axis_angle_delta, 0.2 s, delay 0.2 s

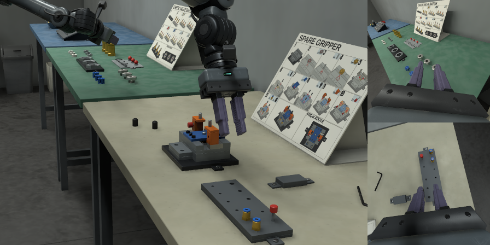R 525 -559 143, 0 -51 -86, -100 1 0, 26. L 497 477 191, 57 72 -38, 66 -69 -32, 29. Base. Camera 91 -1489 455, 32 90 -28, 94 -33 2

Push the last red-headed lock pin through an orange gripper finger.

right position: 1.0 -9.5 -2.1; rotation: -0.56 -0.14 0.82 33.6
left position: 0.0 0.0 0.0; rotation: -0.09 -0.22 0.97 0.1
